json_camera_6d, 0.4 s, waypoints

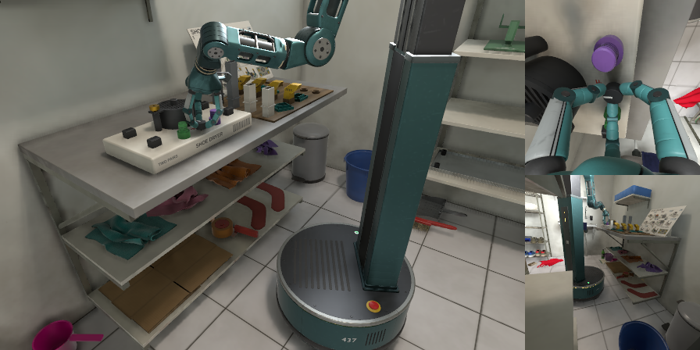R -177 -152 914, -17 86 49, 38 51 -77, 24, tips 0 -19 151, 18 10 151, -18 10 151. Base. Camera 1199, -2 -86 -50
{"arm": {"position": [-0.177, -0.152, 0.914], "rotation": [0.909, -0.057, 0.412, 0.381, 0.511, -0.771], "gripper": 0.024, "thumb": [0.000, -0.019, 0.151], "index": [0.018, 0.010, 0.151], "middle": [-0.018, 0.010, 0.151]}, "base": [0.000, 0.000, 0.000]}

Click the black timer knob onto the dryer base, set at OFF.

{"arm": {"position": [-0.178, -0.138, 0.922], "rotation": [0.909, -0.054, 0.413, 0.380, 0.513, -0.770], "gripper": 0.009, "thumb": [0.000, 0.009, 0.133], "index": [-0.018, -0.010, 0.123], "middle": [0.017, -0.009, 0.124]}, "base": [0.000, 0.000, 0.000]}
